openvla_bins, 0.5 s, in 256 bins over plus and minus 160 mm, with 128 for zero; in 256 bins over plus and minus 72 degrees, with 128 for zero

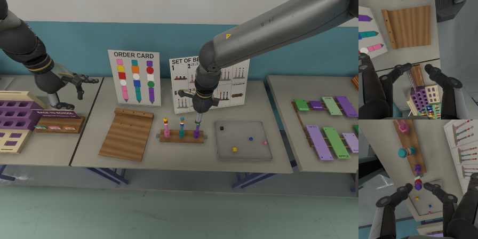R 86 -12 671, 0 53 85, 27 -82 51, 23, tips 0 -21 145, 23 102 129, 0 19 146, -23 103 129. L -362 -64 543, 1 52 86, -33 81 -49, 27, tips 0 23 144, 23 -100 131, 0 -22 146, -23 -102 129. Base. Head 2 59. Camera 765, 0 -52 -86

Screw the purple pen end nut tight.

129 127 128 128 128 128 24 128 133 128 128 128 128 128 125 128 128 128 128 128 128 128 128 128 128 55 128 128 128 128 128 128 128 128 128 128 128 128 128 128 128 128 128
